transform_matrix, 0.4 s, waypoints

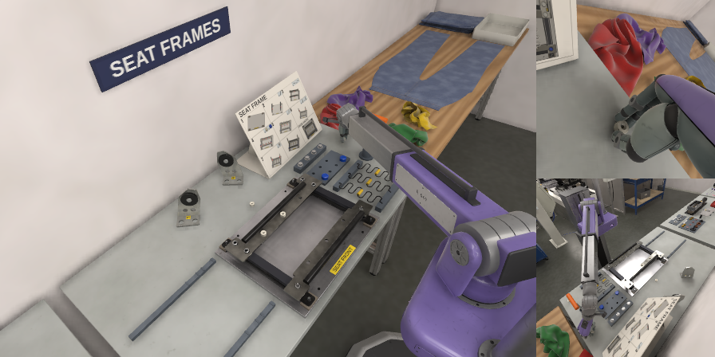R 704 -577 18, 0 0 -100, 32 -95 0, 11, tips 15 34 122, 24 60 122, 6 61 122, -8 29 69, -16 30 60. Base. Camera 127 646 999, 48 -56 -68, -79 -62 -4
matrix: 0.946 0.325 0.000 0.704 0.325 -0.946 -0.002 -0.577 -0.001 0.001 -1.000 0.018; gripper: 0.011; thumb: 0.015 0.034 0.122; index: 0.024 0.060 0.122; middle: 0.006 0.061 0.122; ring: -0.008 0.029 0.069; little: -0.016 0.030 0.060
base: 0.000 0.000 0.000

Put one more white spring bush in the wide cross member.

matrix: 0.946 0.323 -0.001 0.707 0.323 -0.946 -0.001 -0.549 -0.001 0.001 -1.000 0.058; gripper: 0.000; thumb: 0.015 0.043 0.119; index: 0.023 0.057 0.122; middle: 0.006 0.056 0.121; ring: -0.008 0.028 0.065; little: -0.017 0.031 0.057
